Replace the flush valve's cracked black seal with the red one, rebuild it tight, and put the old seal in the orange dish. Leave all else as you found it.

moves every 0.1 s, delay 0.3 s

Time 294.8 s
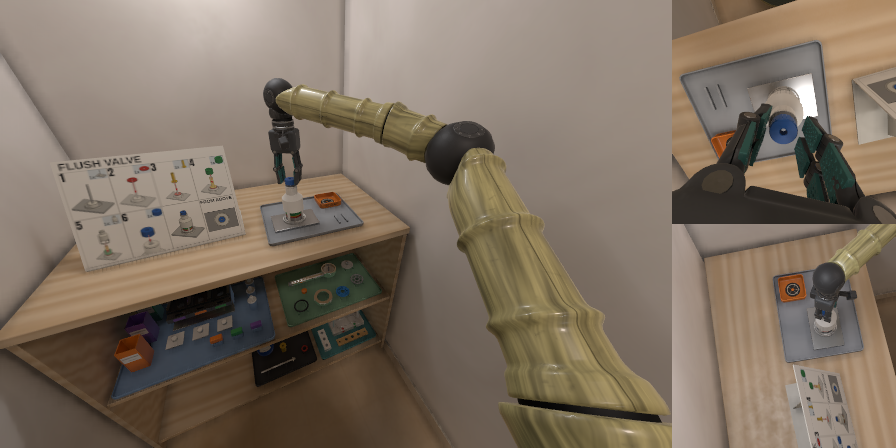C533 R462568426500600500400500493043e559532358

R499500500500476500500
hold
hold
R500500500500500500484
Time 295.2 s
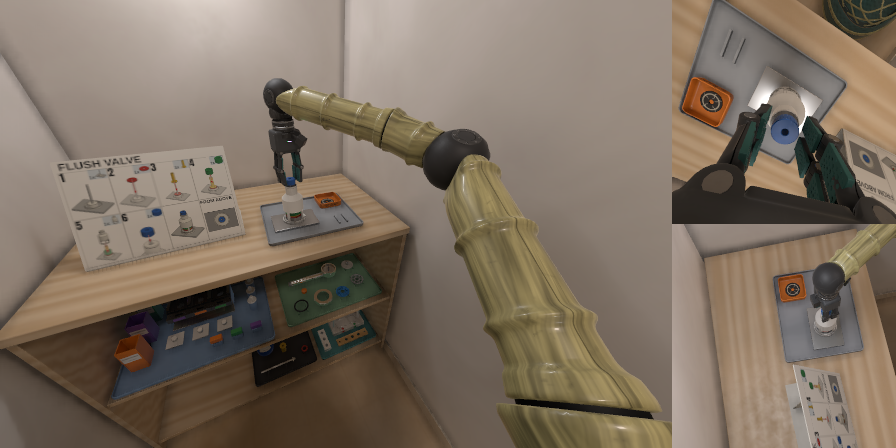C533 R462568426500600500423500436043e559534359

hold
hold
hold
R500500500500502500500
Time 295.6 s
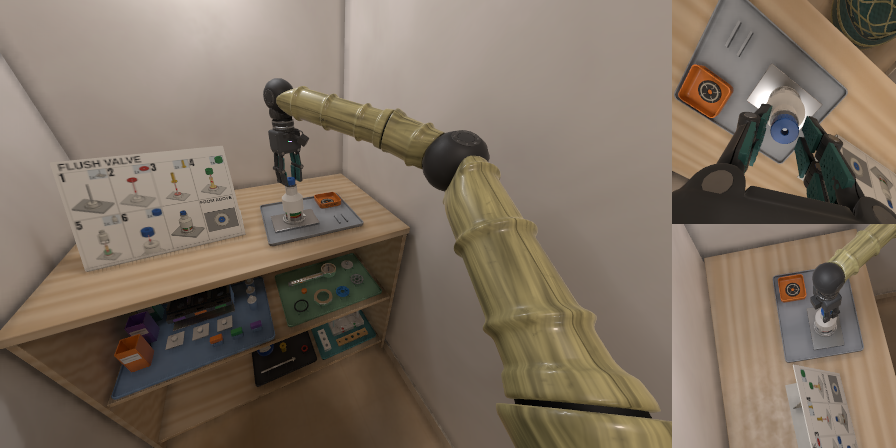C533 R462568426500600500427500431033e559535359

R500500500500517500491
R500501500500537500500e500488495
R500501500500549500500e498477491
R500501499500553500500
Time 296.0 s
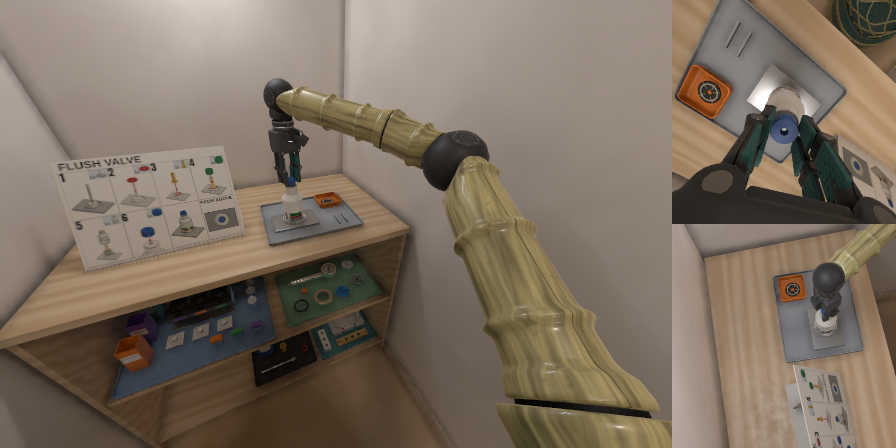C533 R462568426500600500421500439032e559534359

R500501499500553500500
R500501499500553500500
R499501499500554500500
R499501499500554500500
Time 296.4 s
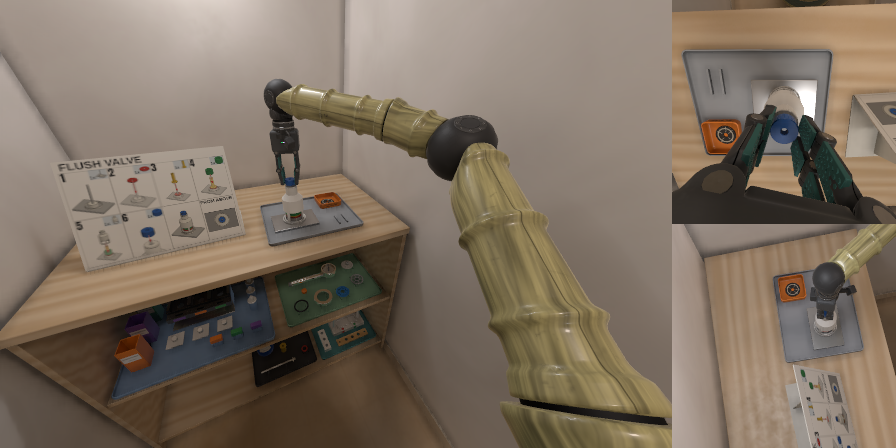C533 R462568426500600500401500510032e558527356

R499501499500554500500
R499501500500553500500e496486493
R499501500500553500500
R499501500501553500500
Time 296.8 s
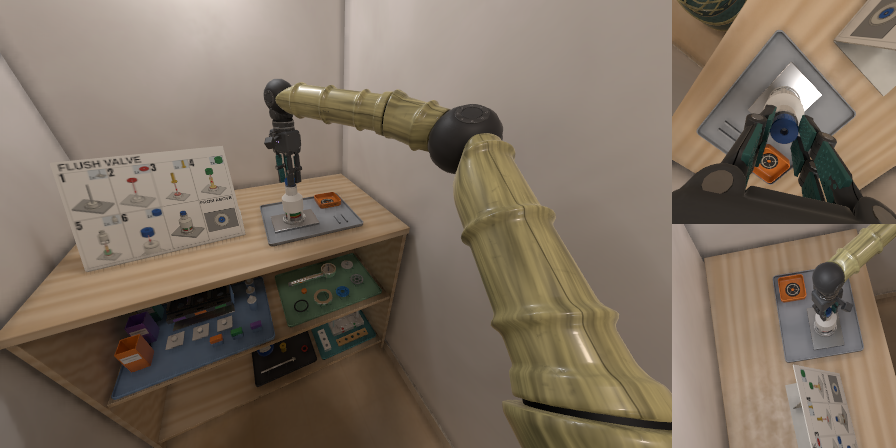C533 R462568426500600500431500572032e558523354

R499501500501552500500
R498501500501549500500
R498501501501548500500e497493495
R498501501501550500500
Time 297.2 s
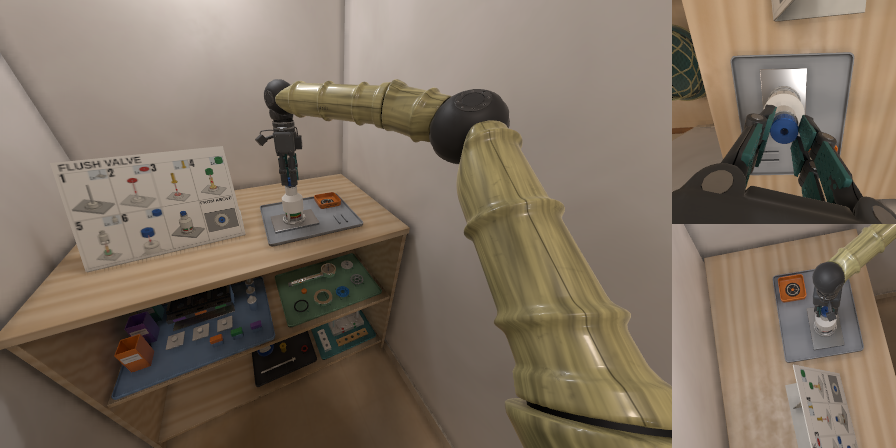C533 R462568426500600499503501600032e556518352

R499501501501553500500
R499501501501554500500
R499501501501554500500
R499501501501553500500
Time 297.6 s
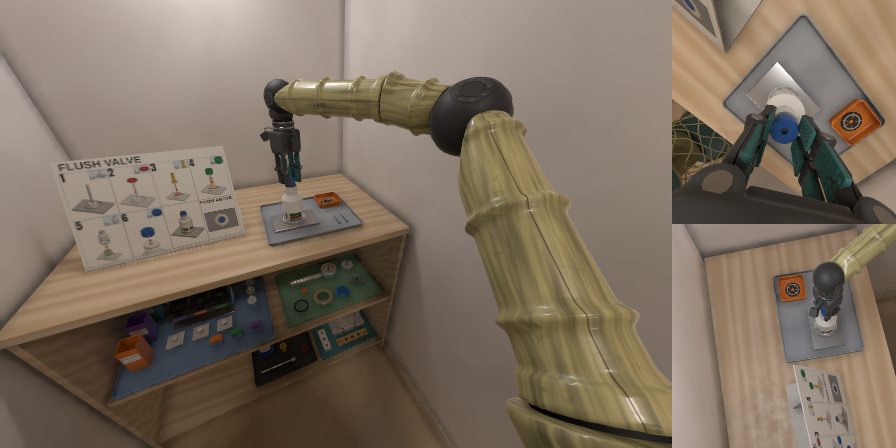C533 R462568426500600499577500564032e554513349

R499501502501554500500
R499501502501553500500
R500501501501554500500e487484488
R500501501501554500500
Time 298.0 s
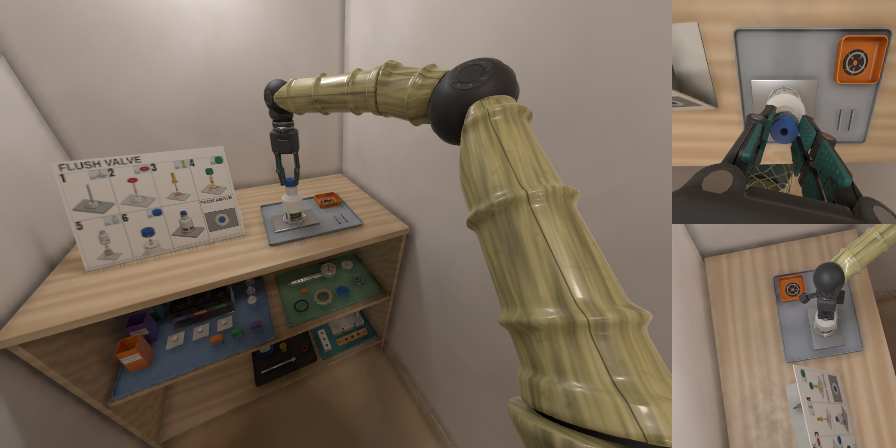C533 R462568426500600499600500500032e552509346

R500501501501554500500
R501500501501553500500
R501500501500553500500
R501500501500553499500
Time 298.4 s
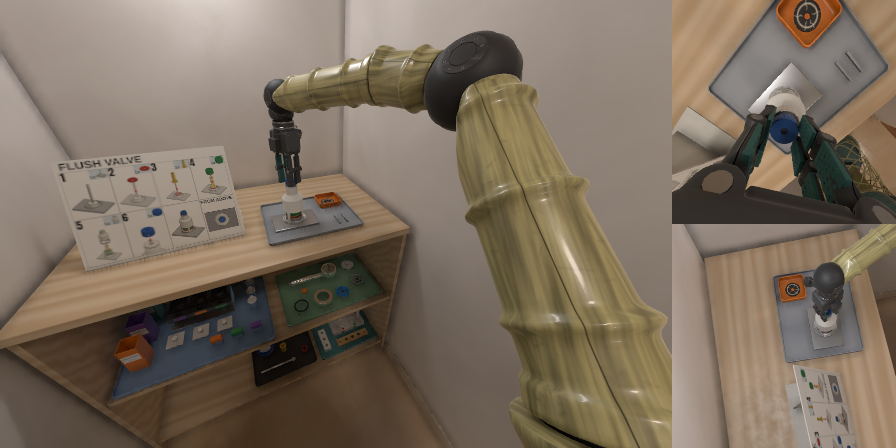C533 R462568426500600500562500421032e546501340

R501500500501554499500e480486485
R501500500500554499500
R501500500500544499500
R501500500500522499500
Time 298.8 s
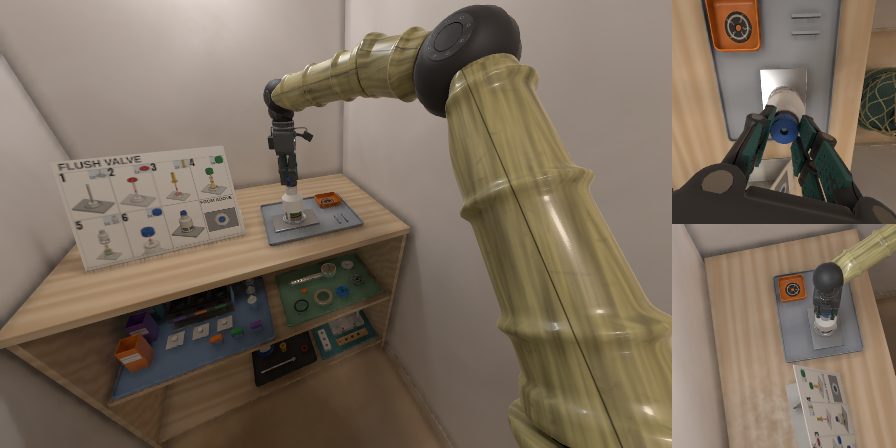C533 R461568426500600500487500401032e539496335

R501500499500506500500
hold
hold
R501500500500499499511
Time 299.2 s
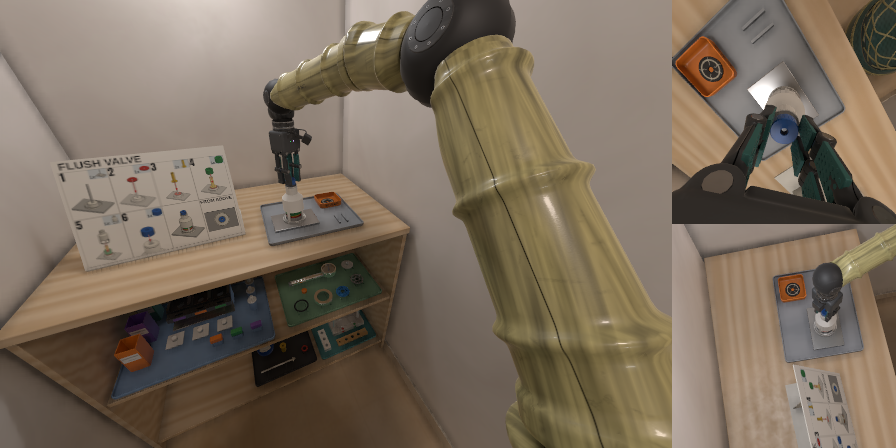C533 R461568426500600500449500414032e535494332

R501499500500498499500e504502503
R500499500500495499500e508504506
R499499500500490500500
R499500500500474500500e515510511
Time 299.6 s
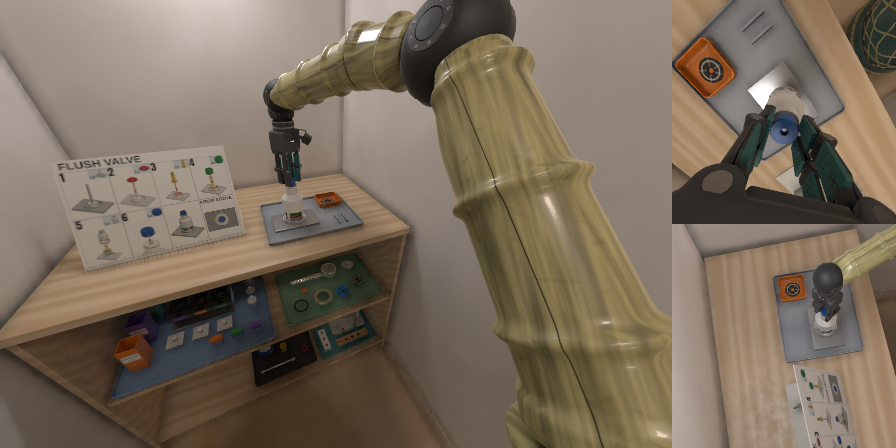C533 R462568426500600500449500414040e535494332

R499500499500457500500e525518519
R501501500500449500500
R501500501500447500500
R499499499500447500500
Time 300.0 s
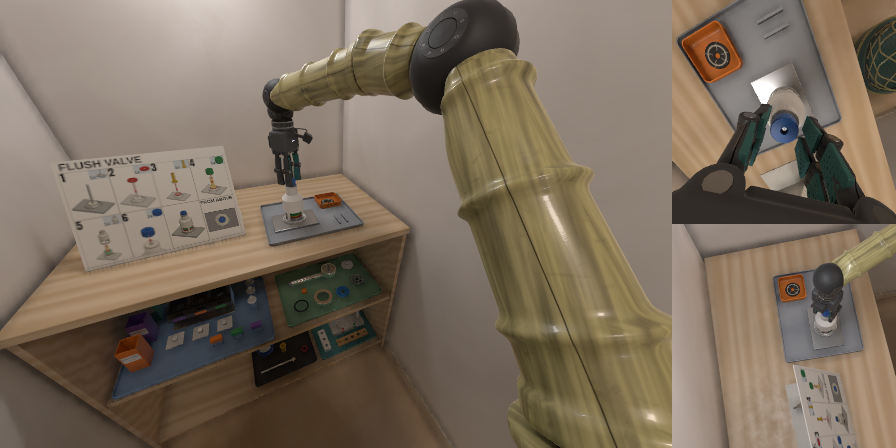C533 R461568426500600500485500401043e542499338

R499500500500447500500
R500501501500447499500
R499500500500447499500
R499499499499447500500
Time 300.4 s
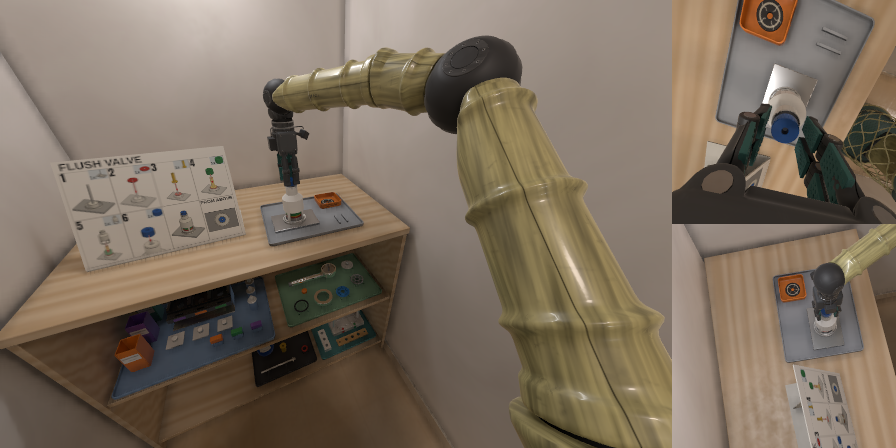C533 R462568426500600501559501419043e549505343

R500500500499447500500
R501501500500447500500
R500501500500448500500
R500500500500451500500e503508505
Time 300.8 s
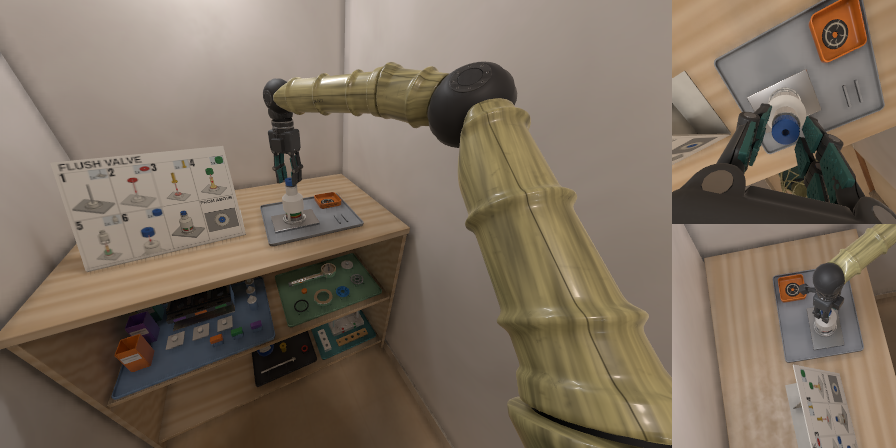C533 R461568426500600500597500476043e552510347

R499501500500452500500
R499500499500452500500
R500499499500449499500
R500500500500448499500
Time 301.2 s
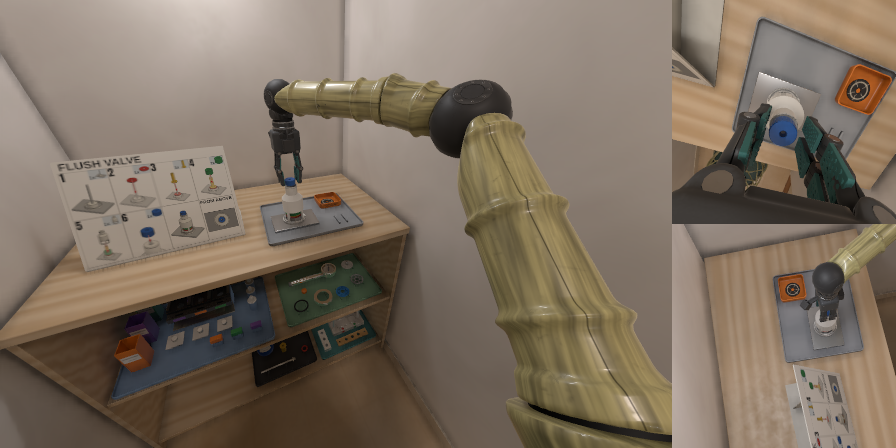C533 R462568427500600500587500550043e555515350

R499500500500447500500e502510506
R500500500500447500500
R500500500500447500500
R500500500500447499500
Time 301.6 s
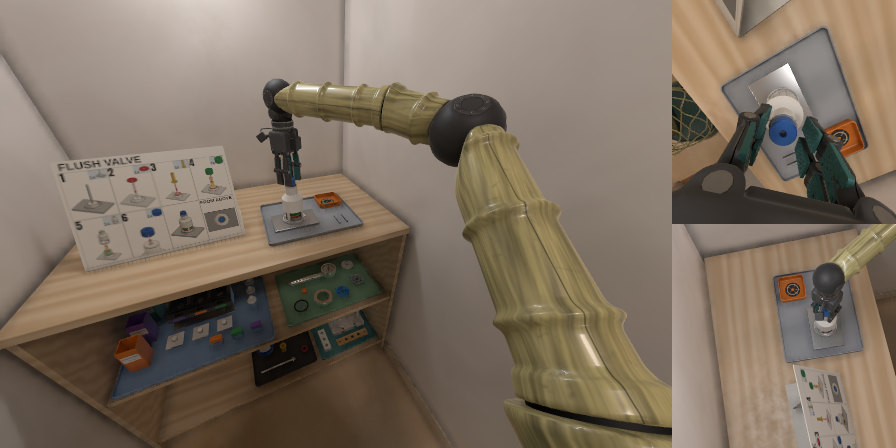C533 R461568426500600500519500598043e557520353

R500500500500447499500
R499500499500447500500
R500500500499447500500
R500501500499447499500
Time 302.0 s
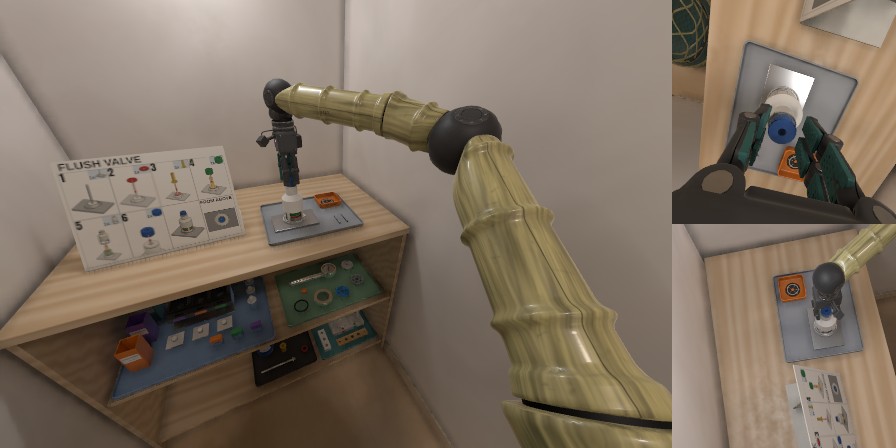C533 R462568427500600500443500582043e558525355

R499500500500447499500
R499500499500447500500
R500500500500448500500
R500500500500447500500
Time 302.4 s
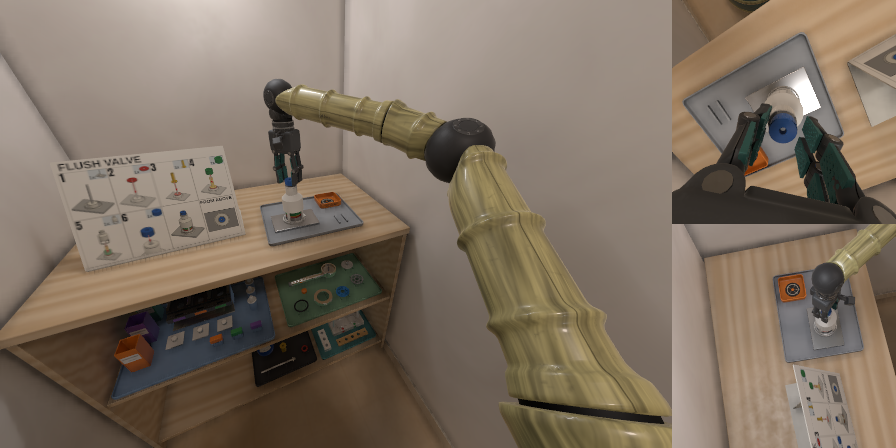C533 R462568426500600500401500517043e558530357

R500500500500448500500
R500500499500463500500
R500500500500484499500
hold
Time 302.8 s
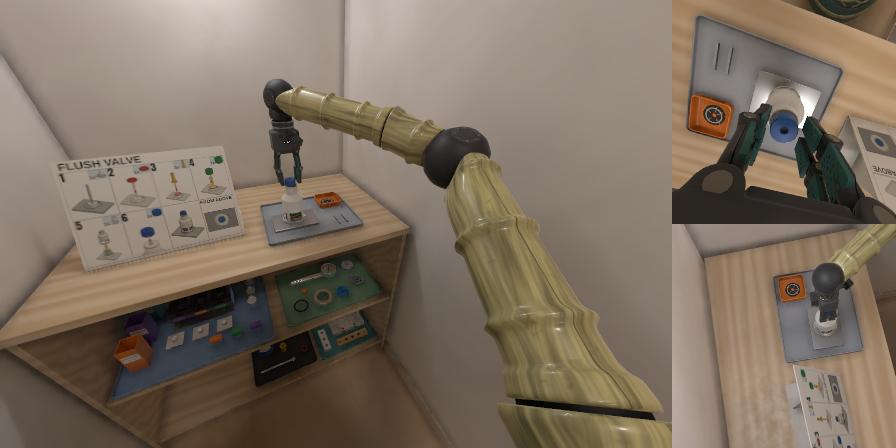C533 R462568427500600500418500442043e559534359

hold
R500500500500500500483
hold
hold
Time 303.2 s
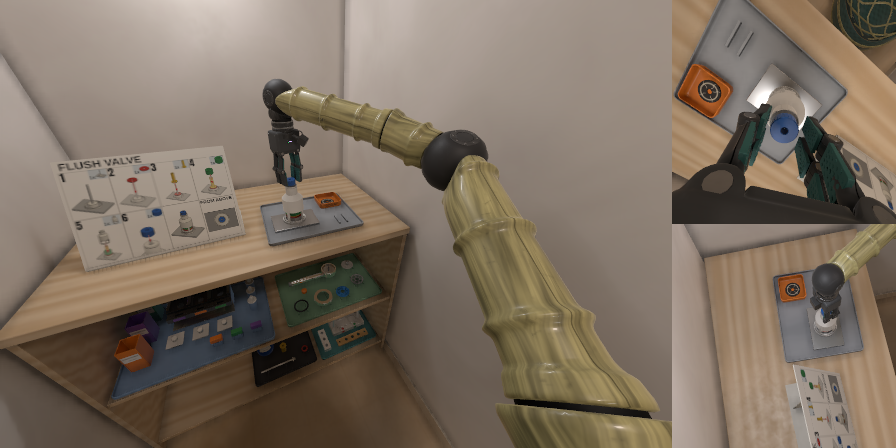C533 R462568427501600500427500431043e558534359

hold
R500499500500501500500
R500500500500516500492
R500500500501536501500
R500501500501547501500
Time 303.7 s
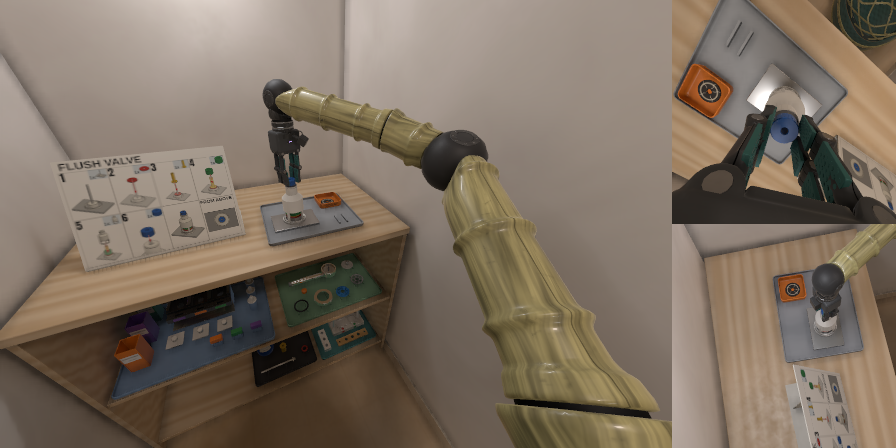C533 R462568427501600500427500431032e558534359

R500501499500550500500
R499501499499552500500
R499501499500553501500
R498501499500553501500
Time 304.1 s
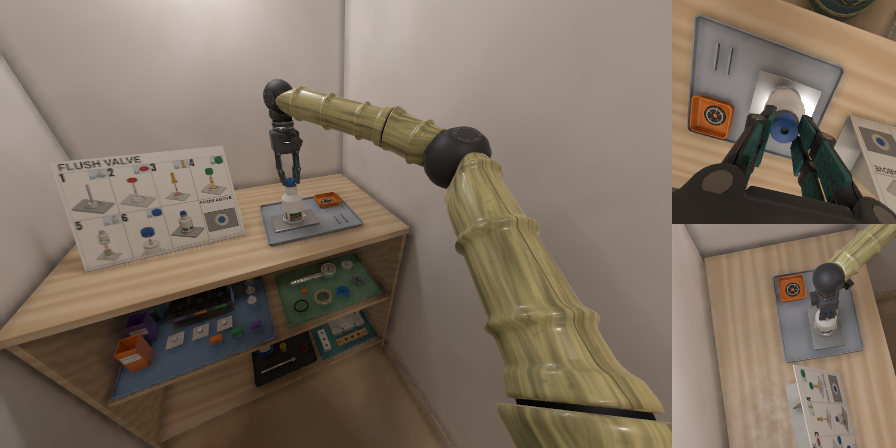C533 R462568427500600500402500478031e558532358

R498501499500553500500
R498501499500553500504
R498501500500553501500
R497501500500554501500
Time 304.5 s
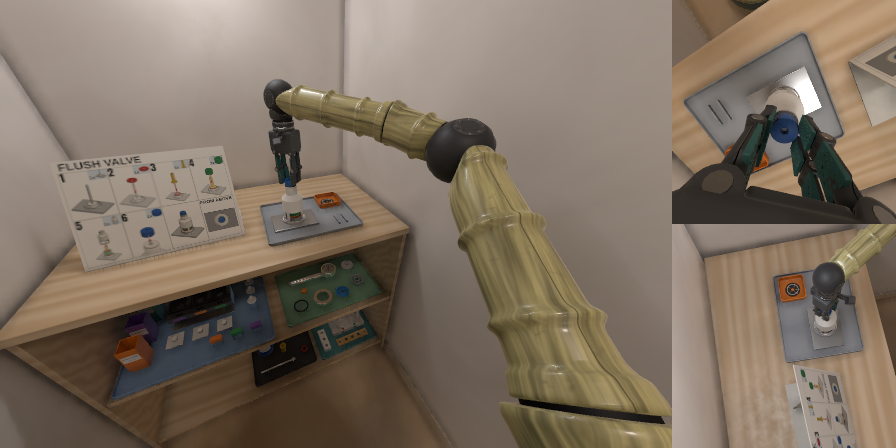C533 R462569427500600500416500554031e558528356

R497501500501554500500e496486493
R497501500501554500500
R497501501501553501500
R498500501501553501500
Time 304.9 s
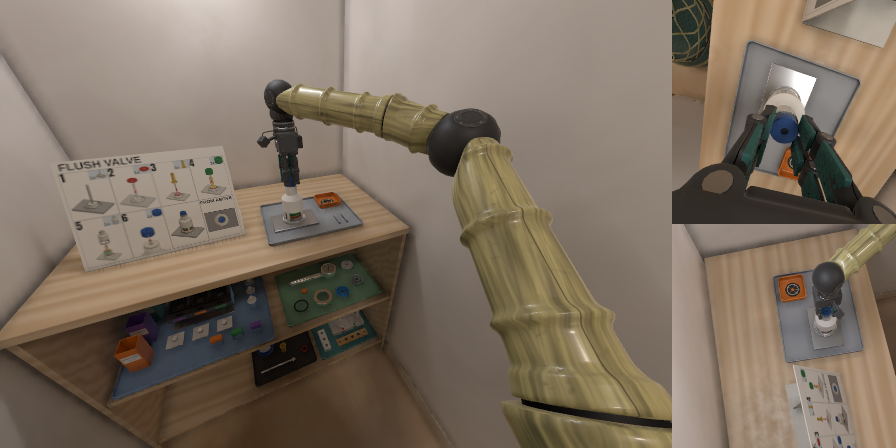C533 R462569426500600499480501598031e557523354

R498500501501553501500
R498501501501554501500
R499500501501554500500
R499500501501554500500
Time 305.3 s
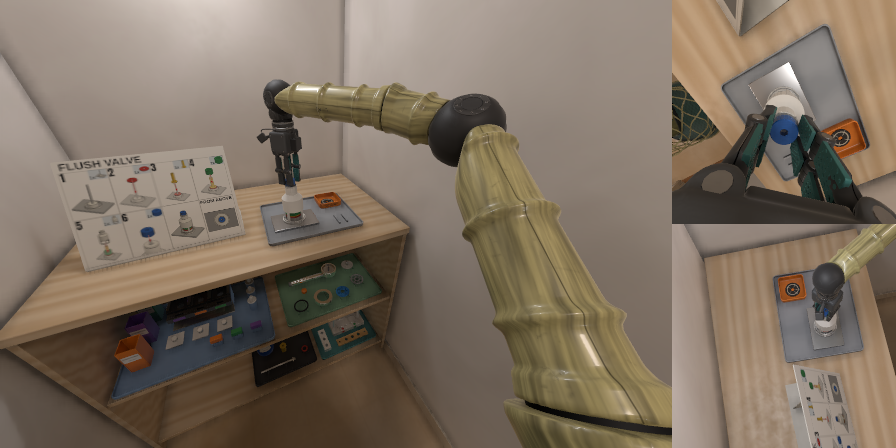C533 R462569426500600500547500588031e556519352

R499500501501554500500e492484490
R499500501501553500500
R499500501501553500500
R499500501501554500500
